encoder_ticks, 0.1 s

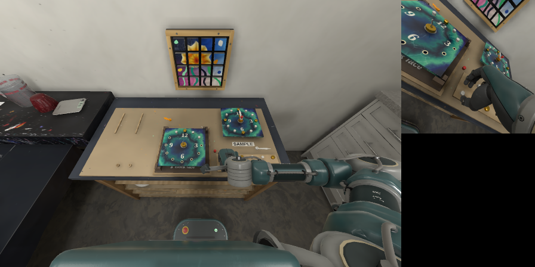R joints 55 54 -96 138 13 -82 92, 371 -102 856, 0 0 -100, 100 0 0, 29, tips 15 25 124, 24 69 125, 6 69 125, -10 40 66, -21 39 60. Torso joints 729. Base. Head 0 54. Camera 125 -4 1441, 59 0 -81, 0 -100 0
2672,2665,954,3613,2195,1110,3095,29,15,25,124,24,69,125,6,69,125,-10,40,66,-21,39,60,729,0,0,2048,2049,2662

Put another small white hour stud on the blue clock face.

2670,2671,953,3617,2193,1111,3094,29,15,25,124,24,69,125,7,69,125,-10,40,66,-22,39,60,729,0,0,2048,2049,2661
